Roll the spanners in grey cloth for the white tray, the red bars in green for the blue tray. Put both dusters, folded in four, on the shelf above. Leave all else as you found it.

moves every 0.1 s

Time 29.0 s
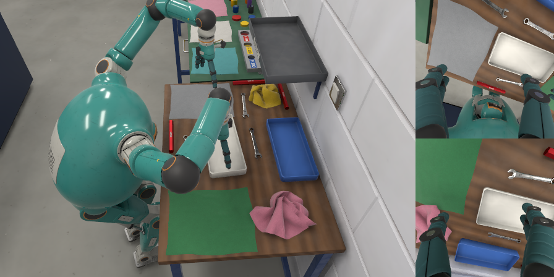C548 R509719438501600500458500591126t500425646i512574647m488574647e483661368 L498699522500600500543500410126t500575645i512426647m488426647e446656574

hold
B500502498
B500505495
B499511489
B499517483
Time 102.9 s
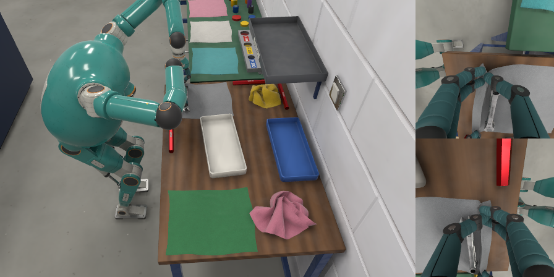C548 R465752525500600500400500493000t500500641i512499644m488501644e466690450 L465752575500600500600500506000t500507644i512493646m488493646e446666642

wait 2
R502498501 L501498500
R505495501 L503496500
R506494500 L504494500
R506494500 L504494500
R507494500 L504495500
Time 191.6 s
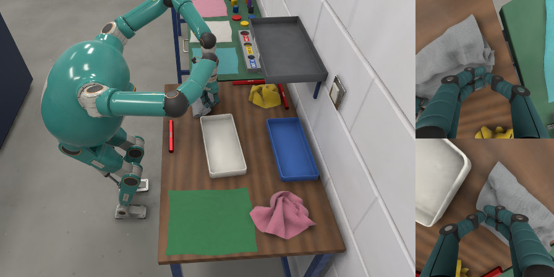C548 R502749531500600500425500566000t500494643i512507646m488507645e470688464 L499749571500600500540500592000t500507644i512493646m488494645e455667627

R497487499 L497487500
R496488499 L496488500
R496486499 L495487500
R495487499 L494487501
R494487499 L494487500
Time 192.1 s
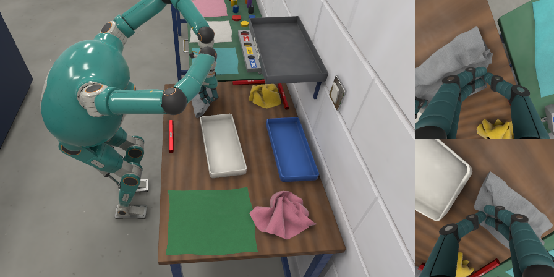C548 R499742531501600500425501566000t500494643i512507646m488507645e469685462 L496742572500600500540500592000t500507644i512495645m488494645e452663628

R493488499 L494487500
R493488499 L494488500
R494488500500500501500 L493489500
R493488500 L493489499
R493489499m500498500 L493488500
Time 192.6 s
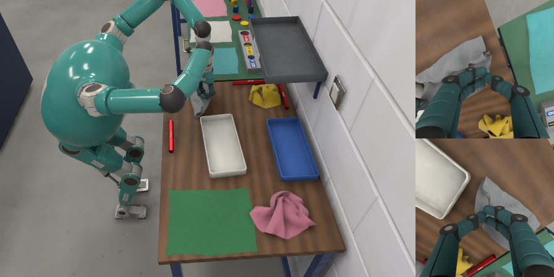C548 R496735531500600500425500566000t500494643i512506645m488507645e468682461 L493736571500600500540500592000t500507644i512495645m488494645e450660630

R492489499 L493488500
R492489499 L492489499
R493489500t500502500i500499499e496490499 L492490499
R494490500e496491499 L494490500e493493499
R496494500 L496493500e495494498
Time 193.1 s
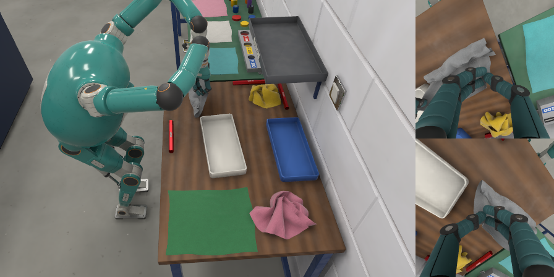C548 R492730530500600500425500566000t500494643i512505645m488507646e466678460 L489730571500600500540500592000t500507644i512495645m488494645e446657631

Ri500499500
Ri500498500m500497499
hold
R500500500t500502499
hold
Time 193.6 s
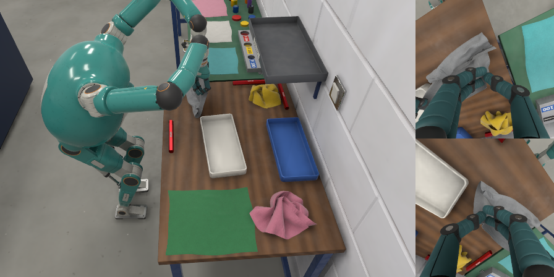C548 R491729530500600500425500566000t500494644i512505645m488507646e466677460 L489729571500600500540500592000t500507644i512495645m488494645e446656631

hold
hold
hold
R500496500 L500497500
R500492500 L501493500
R501490500 L501490501
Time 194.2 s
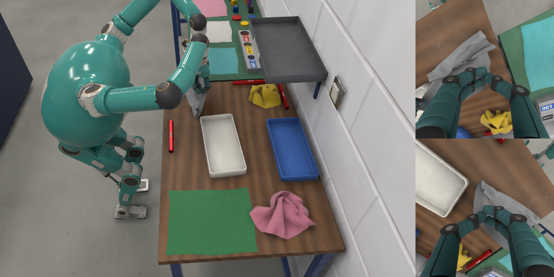C548 R491727530500600500425500566000t500494643i512505645m488507646e466677461 L489728571500600500540500592000t500507644i512495645m488494645e446656631

R501491500 L501490501
R501491500 L501490500
R501490500 L500490500
R501490500 L500491500
R500491501 L501491500e501501501
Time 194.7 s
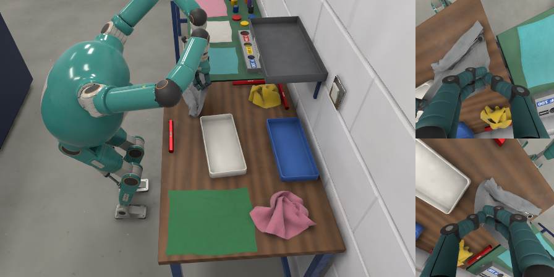C548 R492722530500600500425500566000t500494643i512505645m488507646e466675461 L489722571500600500540500592000t500507644i512495645m488494645e445654631

R500491501 L501490500e502503502
R501490500 L501491501e501503502
R501491500 L500491501e500501501
R500491500 L500491500
R500494500
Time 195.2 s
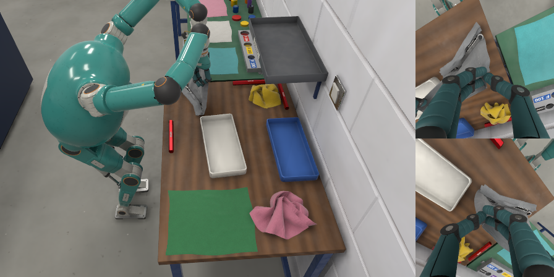C548 R492717530500600500425500566000t500494643i512505645m488507646e465673462 L489717572500600500540500592000t500507644i512495645m488494645e445655632

L500499500
hold
hold
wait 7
R505502500 L505502500
R510504501 L509505500
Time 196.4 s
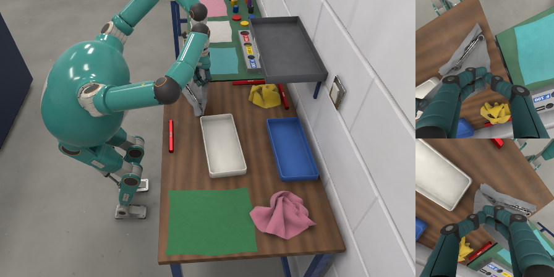C548 R492717530500600500425500566000t500494643i512505645m488507646e465673463 L490717572500600500540500592000t500507644i512495645m488494645e445655631

R514505501 L511507501
R515504501 L512506501
R514505501500500499500 L512506500
R514505501 L512506500
R514505500 L512507500
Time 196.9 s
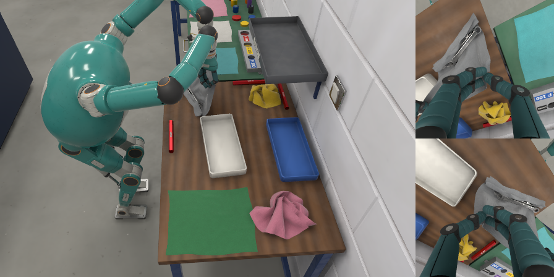C548 R500720531500600500425500566000t500494643i512505645m488507646e467675466 L496720572500600500540500592000t500507644i512495645m488494645e448658629

R514505500 L512506501
R514506501 L512507501
R514506501e502500507 L512507500
R514507501 L512507500
R513507500 L511508500
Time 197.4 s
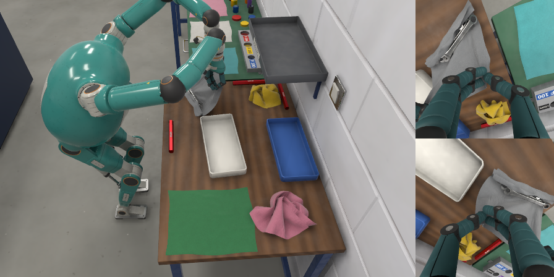C548 R508723531500600500425500566000t500494643i512505645m488507646e469677469 L503724572500600500540500592000t500507644i512495645m488494645e452661626

R513509500 L511509500
R512509501 L512509500
R512510501 L511510501
R511511501 L511510501
R510511501 L511510500
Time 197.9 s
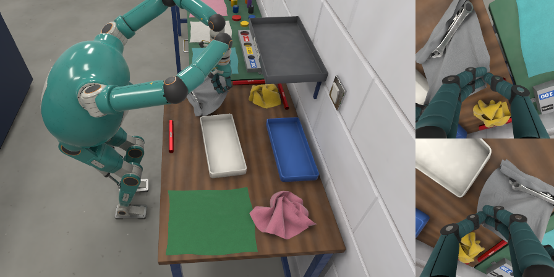C548 R515728531500600500425500566000t500494643i512505645m488507646e470680472 L509730572500600500540500592000t500507644i512495645m488494645e455665623

R510511500 L510511500
R510511500 L510511500
R510511500 L510511500
R510512501 L510511501
R510512500 L510511501
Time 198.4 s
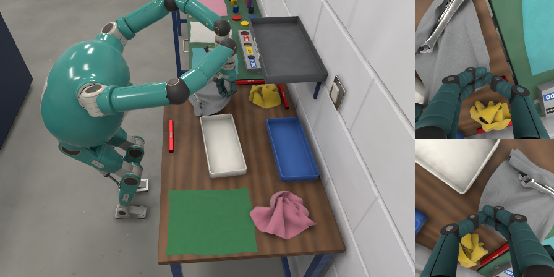C548 R520735531500600500425500566000t500494643i512505645m488507646e472684475 L514736572500600500540500592000t500507644i512495645m488494645e458670621

R509512500 L510511500
R509512501 L510512500i500501500
R509512501 L510511500
R508512500 L509511501
R507511500 L508511500
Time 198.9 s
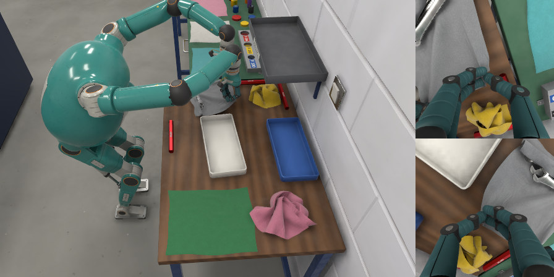C548 R525741532500600500425500566000t500494643i512505645m488507646e473688478 L520742573500600500540500592000t500507644i512496645m488494645e461674618

R507510500 L507510500m500503499
R506511500 L507511500
R505512500 L507511500
R505512500e502503505 L508511500
R506511500 L508511501
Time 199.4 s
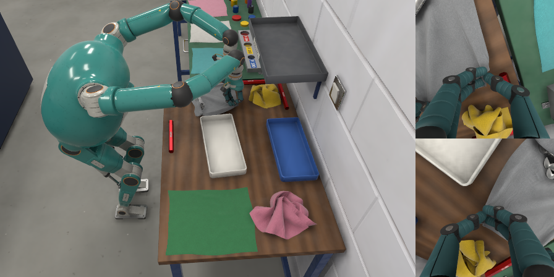C548 R528748531500600500425500566000t500494643i512505645m488507646e474691480 L524748573500600500540500592000t500507644i512496645m488494646e463679615

R506510501 L507511501
R505511501 L506510500
R504510500 L505509500
R502508500 L503508500
R501506500 L502507500
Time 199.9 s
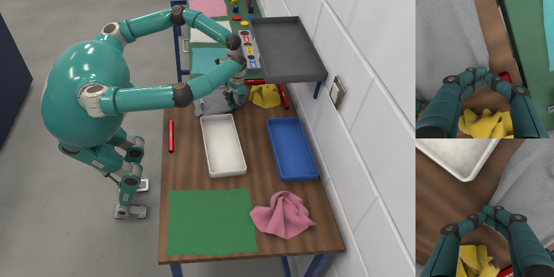C548 R530753532500600500425500566000t500494643i512504645m488507646e475694482 L526753573500600500540500592000t500507644i512496645m488494646e464683613

R501506500 L501506500
L501503500
hold
hold
hold
hold
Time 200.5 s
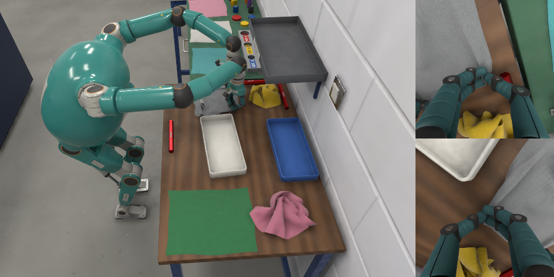C548 R530754532500600500425500566000t500494643i512504645m488507646e475695482 L527754573500600500540500592000t500507644i512496645m488494646e465684612

R500502500t500506497i500496498m500494497 L500502500t500494497i500504498m500506497
R500504500t500508496i500494497m500492496 L500504500t500491496i500506497m500508497
R501504499t500505498i500497499m500495498 L501504502t500495498i500503499m500505498
R502501498t500497501i500505501m500501500 L502501503t500503501i500494502m500498500
R503500498t500491502i500511502m500506501 L502500503t500509502i500488503m500493501
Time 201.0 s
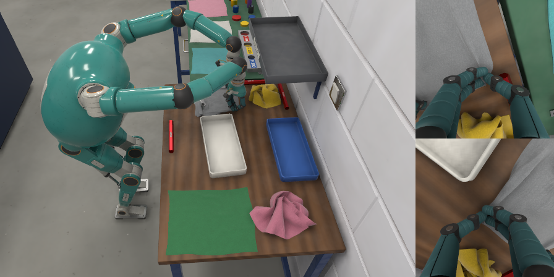C548 R531755531500600500425500566000t500495643i512504645m488507646e475696482 L527755573500600500540500592000t500506643i512497644m488494646e465685613

R503501498t500491502i500509502m500506501 L501501503
R503501498t500489502i500510502m500509501 L501500503t500510502i500488502m500491501
R502500498t500495501i500505501m500506501 L501500503
R502500498t500494500i500507500m500509500 L501501503t500509500i500489500m500492500
R503500498m500507500 L501501503t500507500i500491500m500496500
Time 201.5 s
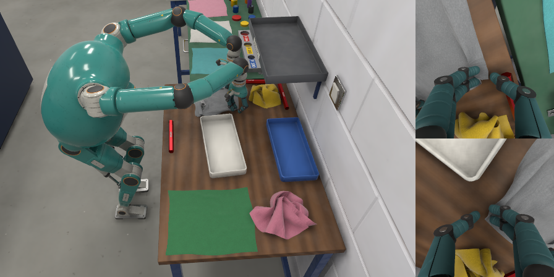C548 R532755530500600500425500566018t500482645i512516646m488517646e475696482 L528755575500600500540500592020t500519645i512482646m488483646e465685613

R503501498t500494500i500507500m500510500 L502501503t500509500i500488500m500493500
R502500499m500505500
R501500499 L501501501i500493500m500495500
Lt500499500i500496500
Rm500499500 Li500499500
Lt500497500
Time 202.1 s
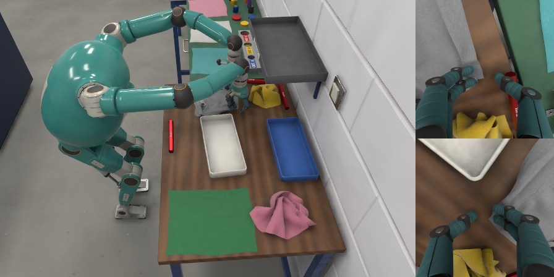C548 R533755529500600500425500566028t500477646i512522647m488523646e475696483 L528756576500600500540500592033t500524645i512472646m488477646e465685614

Li500502501m500499501
Rm500499501 L500500500i500503501
R500496500 L499496500t500499500i500504501
R499492500 L499492500i500504500
R497489500m500499500 L498489500m500502500
R495489500500499500500 L495490500
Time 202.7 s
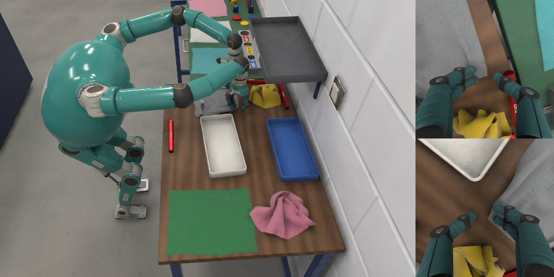C548 R532753529500600500425500566028t500477646i512522647m488522647e475695482 L528753576500600500540500592029t500523645i512477647m488476647e464683614

R491490499500496500500 L490491500500505500500
R486492499500493500500 L486491500500511500500i500501500
R481493499500490500500e497490483 L481491500500516500500t500501500
R478493498500488501500 L477492501500518500500e492486517
R477493498500488501500 L476493501500518500500e490485517
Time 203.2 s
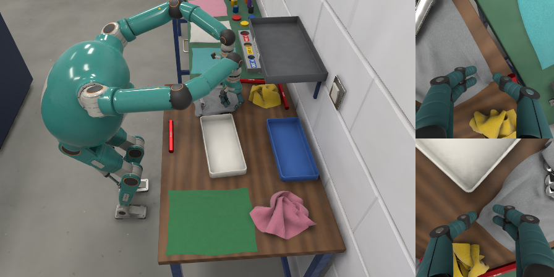C548 R526748529501600500417501556028t500477646i512522647m488522647e473690474 L521749576500600500555500583028t500523645i512478647m488478647e461677621

R477493499500488500500 L476493500500518500500
R477494499500488500500 L476493501500518501500
R477494499500488501500 L476493501500518501500
R477494498500489501500 L476494501500518501500
R477495497500489501500 L476494500500517500500
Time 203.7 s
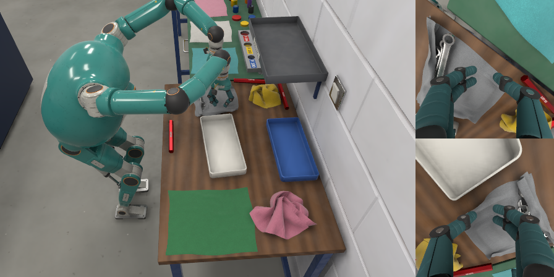C548 R513745529500600500407500537028t500477646i512522647m488522647e471688466 L508745576500600500580500560029t500524645i512478647m488478647e456672630

R477497497500489501500 L475496501500516500500
R477499497500489500500 L473499502500515501500
R478501497500489500500 L473501502500513501500
R478502496500489501500 L473502502500513500500
R478502495500490501500e495498488 L473502502500513500500
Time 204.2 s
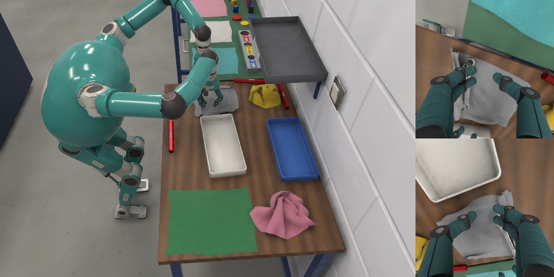C548 R500744527500600500401500514028t500477646i512522647m488522647e469687459 L492744577501600500595499533029t500524645i512478647m488478647e451670638

R478503496500490501500e495497489 L472502502500513501500
R478503496500490500500 L472502502500513501500e491495510
R479502496500490500500 L474503502500512500500
R483502496500491501500 L478502502500510500500
R487502497500494501500 L484502501500508501500
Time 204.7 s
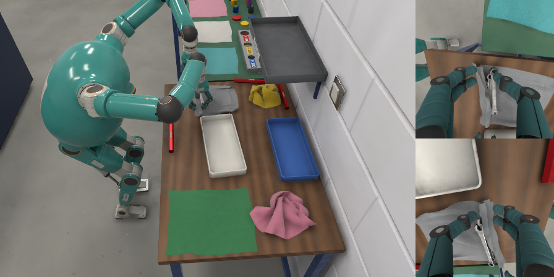C548 R489745525500600500400500496028t500477646i512522647m488522647e466687453 L478745578501600500599499511029t500524645i512478647m488478647e447668644

R493501498500497500500 L492501501
hold
L499500500500500500500
R500500501500500501500
hold
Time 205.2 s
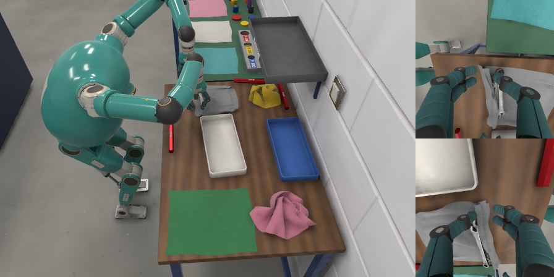C548 R487745524500600500400500493028t500477646i512522647m488522647e466687452 L476745579500600500600500507029t500524645i512478647m488478647e446668645

hold
R503502500i500499500 L504502499t500502500i500498500m500498500
R505504500 L507504498t500504500i500496500m500496500
R506505501500500501500 L508505497t500504500i500495500
R506504501t500501500m500498500 L508505497t500503500m500497500
